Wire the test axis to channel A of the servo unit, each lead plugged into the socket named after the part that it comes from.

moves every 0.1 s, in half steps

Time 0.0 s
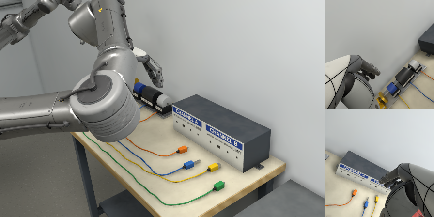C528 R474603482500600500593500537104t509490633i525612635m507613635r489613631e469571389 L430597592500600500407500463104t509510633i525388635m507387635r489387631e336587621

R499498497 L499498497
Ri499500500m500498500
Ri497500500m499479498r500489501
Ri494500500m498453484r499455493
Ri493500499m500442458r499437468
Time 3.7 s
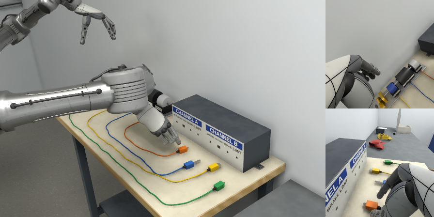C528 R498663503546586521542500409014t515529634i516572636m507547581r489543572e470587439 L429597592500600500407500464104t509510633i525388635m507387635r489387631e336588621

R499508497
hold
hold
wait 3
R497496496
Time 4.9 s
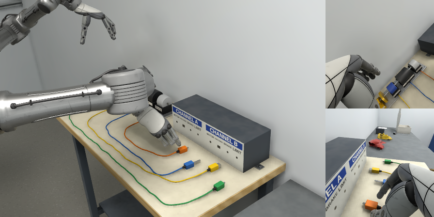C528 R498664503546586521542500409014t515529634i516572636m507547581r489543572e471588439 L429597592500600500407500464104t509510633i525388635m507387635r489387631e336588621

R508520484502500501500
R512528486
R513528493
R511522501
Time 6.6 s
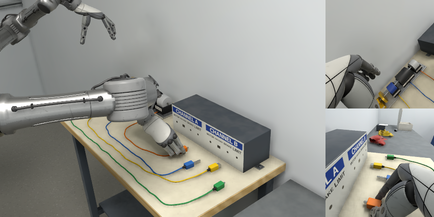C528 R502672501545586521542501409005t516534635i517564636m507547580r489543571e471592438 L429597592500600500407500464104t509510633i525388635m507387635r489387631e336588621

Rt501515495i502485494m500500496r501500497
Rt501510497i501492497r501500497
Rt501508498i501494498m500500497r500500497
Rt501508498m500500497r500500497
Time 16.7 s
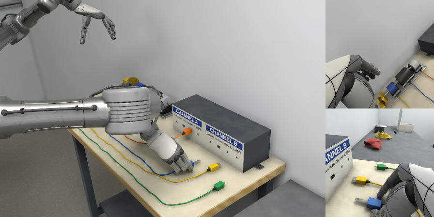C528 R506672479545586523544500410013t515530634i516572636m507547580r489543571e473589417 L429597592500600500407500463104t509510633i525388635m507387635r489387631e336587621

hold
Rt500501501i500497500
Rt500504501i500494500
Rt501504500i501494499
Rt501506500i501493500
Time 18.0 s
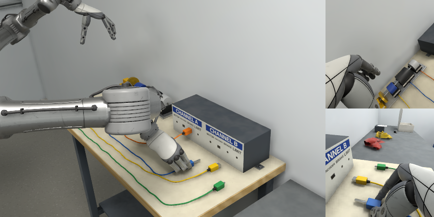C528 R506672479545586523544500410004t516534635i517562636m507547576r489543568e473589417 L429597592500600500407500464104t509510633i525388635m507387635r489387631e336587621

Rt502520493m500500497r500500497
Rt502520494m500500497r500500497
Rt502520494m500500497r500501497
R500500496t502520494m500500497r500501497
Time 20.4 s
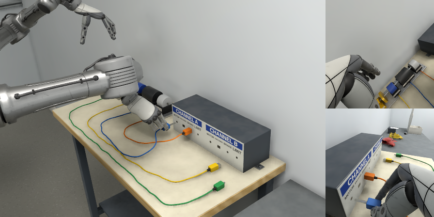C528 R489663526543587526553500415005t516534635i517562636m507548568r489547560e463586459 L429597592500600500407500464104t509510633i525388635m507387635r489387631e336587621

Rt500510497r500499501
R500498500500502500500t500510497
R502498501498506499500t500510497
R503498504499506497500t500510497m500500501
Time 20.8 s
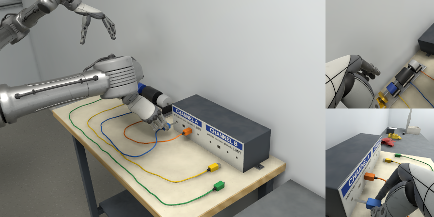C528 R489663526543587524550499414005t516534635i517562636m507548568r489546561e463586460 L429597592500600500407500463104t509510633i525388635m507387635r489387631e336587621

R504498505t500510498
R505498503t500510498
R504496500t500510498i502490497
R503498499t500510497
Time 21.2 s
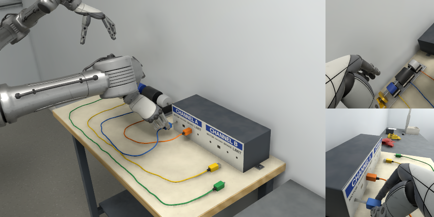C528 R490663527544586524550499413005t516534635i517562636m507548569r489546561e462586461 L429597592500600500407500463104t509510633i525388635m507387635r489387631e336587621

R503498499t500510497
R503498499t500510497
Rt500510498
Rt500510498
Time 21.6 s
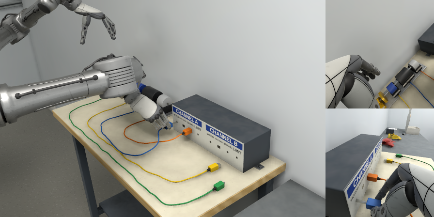C528 R491663528544586524550499413005t516534635i518562636m507548569r489546561e462587461 L429597592500600500407500464104t509510633i525388635m507387635r489387631e336587621

Rt500510498
Rt500511497
R499498497t501515495i502485495
R501498498t501518494i502483493
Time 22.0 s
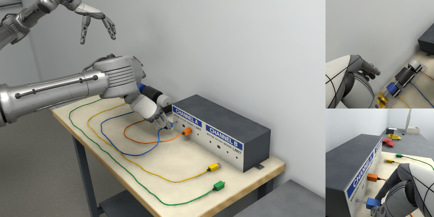C528 R491663528544586524550499413005t516535635i518562636m507548569r489546561e462587461 L429597592500600500407500464104t509510633i525388635m507387635r489387631e336587621

R504498502t501517494m500500499r500500499
R505498503t501517494
R507498504t501518495r500501499
R509498505t501518495i503484494
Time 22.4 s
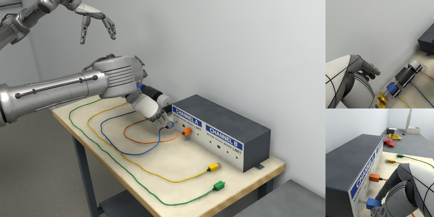C528 R492663529544586524550499413005t516534635i517562635m507548568r489546560e462587462 L429597592500600500407500463104t509510633i525388635m507387635r489387631e336587621

R512498507t501519495i503483494
R514498507t502522493i504480492
R516500508t502526491i504476490
R516500508t502528489i504472487
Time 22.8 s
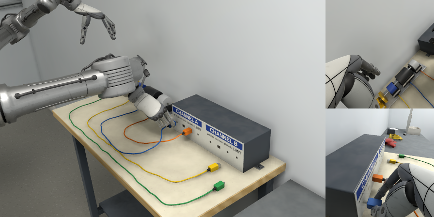C528 R495663530544587524550499413004t516535635i520562636m507548568r489547560e461587463 L429597592500600500407500464104t509510633i525388635m507387635r489387631e336587621

R516498508t503531487i504469484
R514498507t504534485i505467482
R512498507t503534485
R511498506t503533486
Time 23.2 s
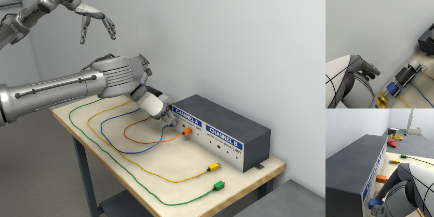C528 R497663532544587524550498413002t516536634i517561635m507548568r489547560e460588464 L429597592500600500407500464104t509510633i525388635m507387635r489387631e336587621

Rt503533486
Rt503533485
Rt503534485
Rt503534485
Rt503534485
Rt503534485
R506500501t503534485
R508500502t503534485
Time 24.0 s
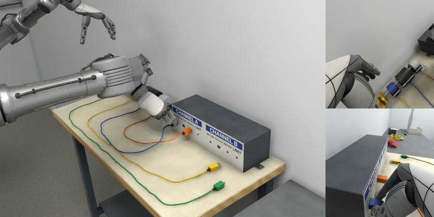C528 R497663532544587524550499414003t516535635i517561635m507548568r489547560e460588465 L429597592500600500407500464104t509510633i525388635m507387635r489387631e336587621

R507498504t503534485
R509498505t503534485
Rt503534485
Rt503534485
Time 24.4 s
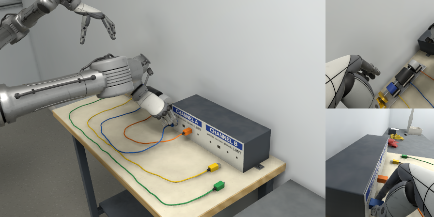C528 R497663532544587524550499414003t516535634i517562635m507548568r489547560e460588465 L429597592500600500407500464104t509510633i525388635m507387635r489387631e336587621

R510500503t503534485
Rt503534485
Rt504535484
Rt504535484
R506498501t504535484
R501498498t504535485
R499498497t504535485i507467483
R497498496t504535484
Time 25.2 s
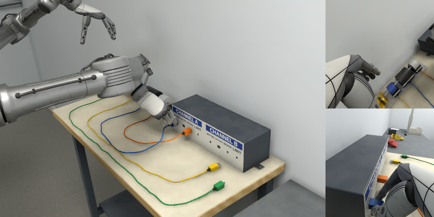C528 R497663532544586524550498414003t516535634i517562635m507548568r489547560e460588465 L430597592500600500407500463104t509510633i525388635m507387635r489387631e336587621

Rt504535484
R497498496t504535484
Rt504535485
Rt504535485
Rt504535484
Rt504535484
Rt504532487i506470486
R501496498t503528489i505474488
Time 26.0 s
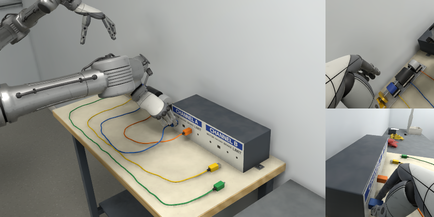C528 R497663532544586524550499413003t516535634i517562636m507548568r489547560e460587464 L429597592500600500407500463104t509510633i525388635m507387635r489387631e336587621

R503498499t502518494i503483493
Rt501504499i501495499
Rt500499500i500500499
R501498498i500501500
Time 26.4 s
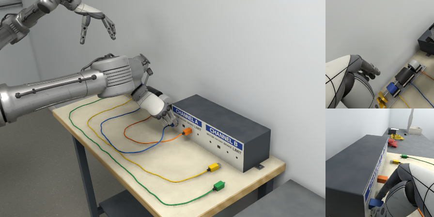C528 R497663532544586524550499413006t516533635i517563636m507548568r489547560e460588465 L429597592500600500407500464104t509510633i525388635m507387635r489387631e336587621

hold
Rt500500499
Rt500497499i500503499
Rt499495499i499507499m500499504r500498504
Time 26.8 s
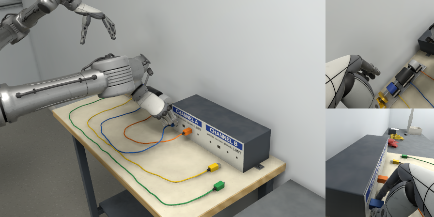C528 R498663532544586524550499413009t515531634i517565635m507548568r489547560e460588465 L429597592500600500407500464104t509510633i525388635m507387635r489387631e336587621

Rt499497500r500497507
Rt500500501i499504500m499499508r500497507
Rm499500506r500499506
Rt500502500i500499500r500500504
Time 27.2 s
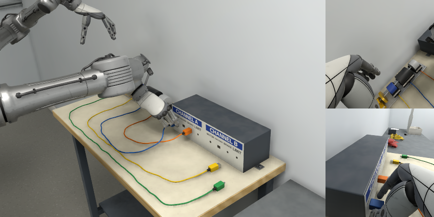C528 R498663532544586524550499413013t515530635i516571635m507547576r489544569e460588465 L429597592500600500407500464104t509510633i525388635m507387635r489387631e336587621

Rm500500502r500500503
Rm500500502
Rm500500502
R497494496m500500502
R494488494m500500502
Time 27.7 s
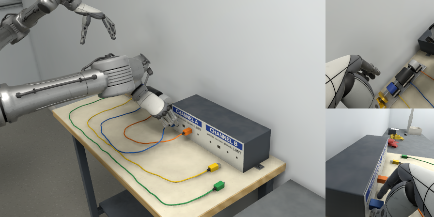C528 R497663532544586524550499413011t515531634i516571635m507547579r489543571e460587465 L429597592500600500407500464104t509510633i525388635m507387635r489387631e336587621

R490476488
R489464474
R493456453t500498500i500502500
R508462429
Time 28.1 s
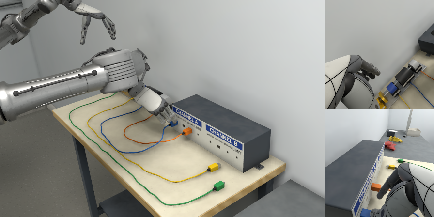C528 R496655526545586525550499414012t515530634i516571635m507547580r489543571e463582459 L429597592500600500407500464104t509510633i525388635m507387635r489387631e336587621

R525474414499502502500
R537488404
R541498404
R542504407502502501500
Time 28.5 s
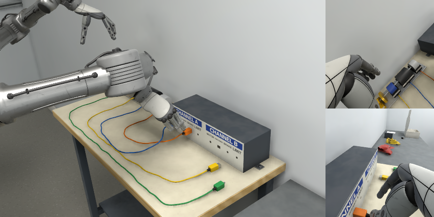C528 R502653509544586524550499413014t515529634i517572635m507547580r489543571e469577442 L430597592500600500407500464104t509510633i525388635m507387635r489387631e336587621

R544506408e520504415
R546512409
R548518410
R548520412500502500500
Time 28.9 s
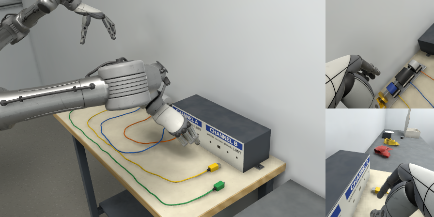C528 R514657488544586525549500413014t515529634i517572635m507547580r489543571e473577425 L430597592500600500407500464104t509510633i525388635m507387635r489387631e335587621

R544526417
R535530430
R525530448
R514528469
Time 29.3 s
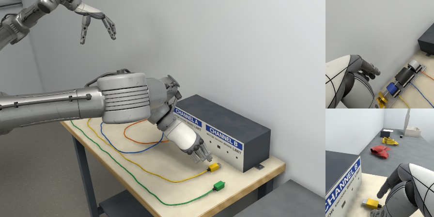C528 R521663475544586524548500412014t515529634i517572635m507547580r489543571e473579413 L429597592500600500407500464104t509510633i525388635m507387635r489387631e335587621

R508520484
R501510494
hold
hold
hold
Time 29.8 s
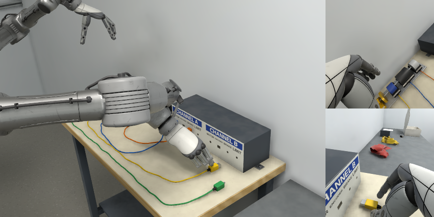C528 R521665474544586524548500412014t515529634i517572635m507547580r489543571e473581412 L429597592500600500407500464104t509510633i525388635m507387635r489387631e335587621

R503508490500502500500
R508516484
R513526489
R515528497502500501500
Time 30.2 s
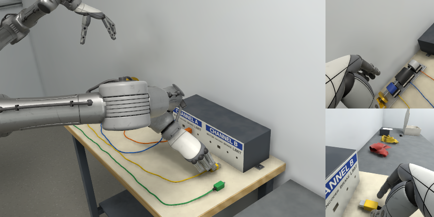C528 R524670473544587524548500412014t515529634i517572635m507547580r489543571e473583412 L429597592500600500407500464104t509510633i525388635m507387635r489387631e335587621

R511522501
R506512501
R502504501
hold
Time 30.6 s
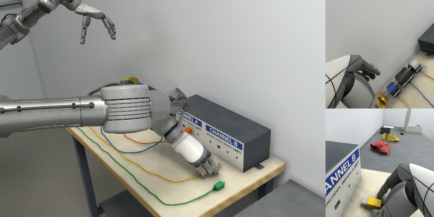C528 R525672473544587524548500412014t515530634i517572635m507547580r489543571e473585413 L429597592500600500407500464104t509510633i525388635m507387635r489387631e335587621

R499500497t500501500
Rt501505500i500497500
hold
Ri500497500
Rt501504500i500496500
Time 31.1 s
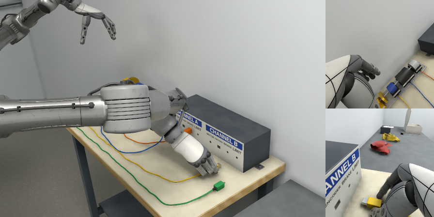C528 R525672474544587524548501412009t516533634i517570635m507547580r489543571e473585413 L429597592500600500407500464104t509510633i525388635m507387635r489387631e335587621

hold
Rt501504500i500496500
Rt501504500i500496500
Rt500501500i499500500
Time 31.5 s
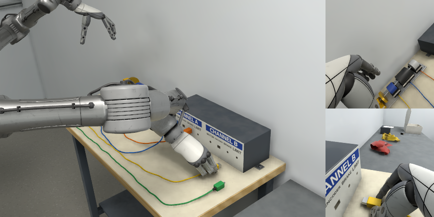C528 R525672473544587524548501412005t516536635i517566636m507547580r489543571e473585413 L429597592500600500407500464104t509510633i525388635m507387635r489387631e335587621

Rt501507498i501495498m500500499
Rt501513496i502488496m500500497r500500497
Rt502517494i503484494
Rt501511496i502490497m500500496r500500497
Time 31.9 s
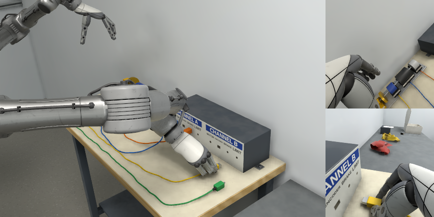C528 R525672473544587524548501412002t516537634i517565635m507547577r489544568e473585413 L430597592500600500407500464104t509510633i525388635m507387635r489387631e335587621

Rt500506498i500495498m500500497r500500497
Rt500506498m500500497r500500497
Rt500506498i500494498m500500497r500500497
Rt500506498m500500497r500501497
hold
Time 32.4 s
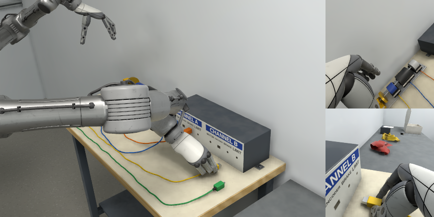C528 R525672473544587524548500412003t516537634i517566635m507547573r489544564e473585413 L429597592500600500407500464104t509510633i525388635m507387635r489387631e335587621

R498490499t500506499m500500497r500501498
R495480502
R488466510t500506499m500501498r500501498
R478456520t500507498m500501498
